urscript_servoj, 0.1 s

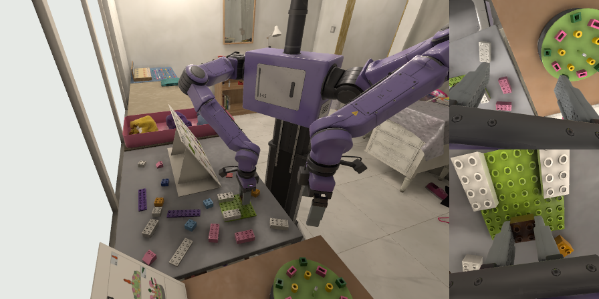R joints 93 0 52 96 -75 -61 -33, 367 41 43, 0 0 -100, -58 -82 0, 30. L joints 149 46 15 118 -46 -64 -5, 440 300 233, 0 0 -100, 87 50 0, 94. Torso joints 827. Base. Camera 904 400 667, -64 -56 -53, -65 76 0
servoj([1.6172, 0.0033, 0.9116, 1.6704, -1.3025, -1.0698, -0.5792]) # right
rq_move(172) # right
servoj([2.5986, 0.8028, 0.2640, 2.0595, -0.8057, -1.1190, -0.0852]) # left
rq_move(0) # left
set_torso([0.827])
set_base([0.000, 0.000, 0.0000])

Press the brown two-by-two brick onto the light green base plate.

servoj([1.6096, 0.0047, 0.9077, 1.6681, -1.3163, -1.0610, -0.5716]) # right
rq_move(199) # right
servoj([2.5947, 0.8019, 0.2640, 2.0597, -0.8096, -1.1150, -0.0842]) # left
set_torso([0.828])
set_base([0.000, 0.000, 0.0003])
